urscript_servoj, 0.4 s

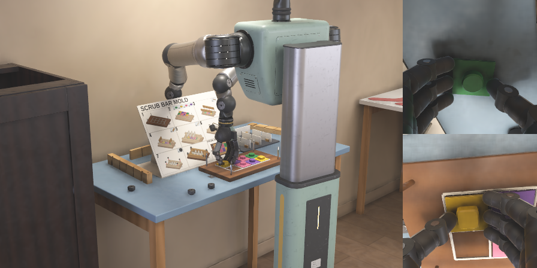R joints 82 -6 -116 108 -67 -16 -76, 298 66 881, 1 1 -100, 16 -99 -1, 28, tips 0 -24 145, 23 23 146, 0 22 147, -23 22 147. L joints 84 1 -127 45 -58 20 -50, 647 99 863, -1 0 -100, 98 -20 -1, 36, tips 0 27 145, 23 -25 147, 0 -26 146, -23 -25 146. Torso joints 846. Base. Camera -1496 1322 1638, 81 -52 -28, -54 -84 -1
servoj([1.4395, -0.1098, -2.0314, 1.8816, -1.1758, -0.2745, -1.3326]) # right
rq_move(198) # right
set_thumb([0.000, -0.024, 0.145]) # right
set_index([0.023, 0.023, 0.146]) # right
set_middle([0.000, 0.022, 0.147]) # right
set_ring([-0.023, 0.022, 0.147]) # right
servoj([1.4576, 0.0255, -2.2124, 0.7914, -1.0041, 0.3511, -0.8651]) # left
rq_move(183) # left
set_thumb([0.000, 0.027, 0.145]) # left
set_index([0.023, -0.025, 0.147]) # left
set_middle([0.000, -0.026, 0.146]) # left
set_ring([-0.023, -0.025, 0.146]) # left
set_torso([0.846])
set_base([0.000, 0.000, 0.0000])

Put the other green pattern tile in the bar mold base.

servoj([1.4342, -0.1105, -2.0363, 1.8743, -1.1709, -0.2788, -1.3383]) # right
rq_move(227) # right
set_thumb([0.000, 0.004, 0.132]) # right
set_index([0.023, 0.007, 0.141]) # right
set_middle([0.000, 0.007, 0.142]) # right
set_ring([-0.023, 0.007, 0.142]) # right
servoj([1.4466, 0.0185, -2.2183, 0.7739, -0.9951, 0.3512, -0.8690]) # left
rq_move(191) # left
set_thumb([0.000, 0.025, 0.145]) # left
set_index([0.023, -0.026, 0.147]) # left
set_middle([0.000, -0.023, 0.146]) # left
set_ring([-0.023, -0.022, 0.146]) # left
set_base([0.000, 0.000, 0.0003])
